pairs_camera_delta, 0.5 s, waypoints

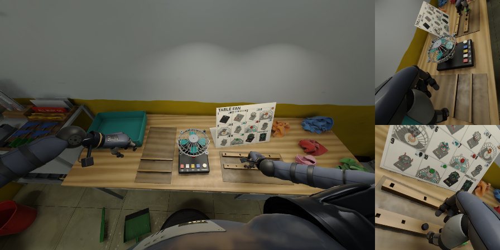R 373 232 766, -1 64 77, 30 -73 61, 20, tips 15 22 124, 15 71 125, 6 43 74, -10 40 66, -21 39 59. L -279 128 584, 0 63 77, -84 42 -35, 26, tips 15 -19 125, 15 -75 125, 6 -43 74, -10 -40 66, -22 -39 59. Camera 823, 0 -64 -77

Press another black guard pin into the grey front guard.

R: position x=+0 y=+16 z=+19 rotation rx=+0.0 ry=+0.4 rz=-0.4 grip=-6 thumb thumb_x=+0 thumb_y=+2 thumb_z=+0 index index_x=+0 index_y=-2 index_z=+0 middle middle_x=+0 middle_y=+0 middle_z=+0 ring ring_x=+0 ring_y=+0 ring_z=+0 little little_x=+0 little_y=+0 little_z=+0 | L: position x=+0 y=+0 z=+0 grip=-1 thumb thumb_x=+0 thumb_y=+0 thumb_z=+0 index index_x=+1 index_y=+0 index_z=-1 middle middle_x=+0 middle_y=+0 middle_z=-1 ring ring_x=+0 ring_y=+0 ring_z=+0 little little_x=+0 little_y=+0 little_z=+0
